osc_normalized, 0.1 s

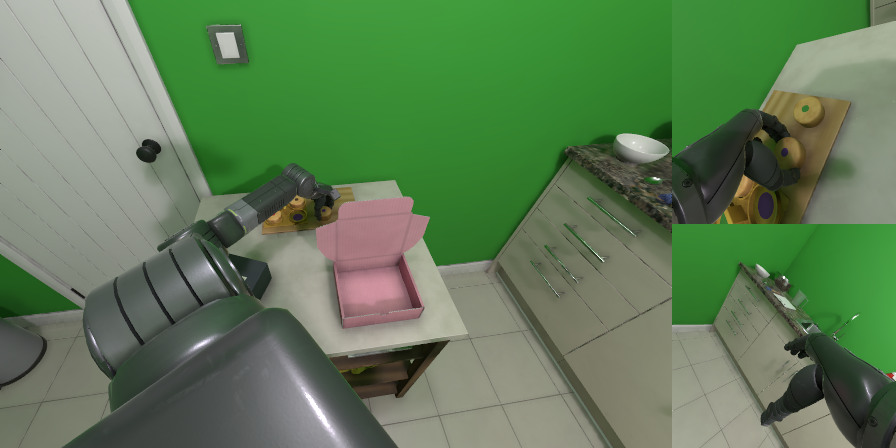R 390 -328 202, 34 0 -94, 94 0 34, 96, tips 15 -12 123, 21 106 124, 4 106 125, -13 107 122, -28 104 102. L 436 584 30, 0 0 -100, -92 -38 0, 45, tips 15 -14 124, 23 -74 125, 6 -74 125, -10 -41 63, -21 -39 57. Base. Head 49 46. Camera 42 62 652, 45 52 -72, 76 -65 0

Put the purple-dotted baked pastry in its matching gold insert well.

[0.000, 0.000, 0.000, 0.000, 0.000, 0.000, -1.00, 0.000, 0.000, 0.000, 0.000, 0.000, 0.000, 0.000, 0.000, 0.000, 0.000, 0.000, 0.000, 0.000, 0.000, 0.000, 0.000, 0.000, 0.043, 0.000, 0.000, 0.000, 0.38, 0.000, 0.000, 0.000, 0.000, 0.000, 0.000, 0.000, 0.000, 0.000, 0.000, 0.000, 0.000, -0.001, -0.007, -0.005, 0.000, 0.000, 0.000, 0.000, 0.000]
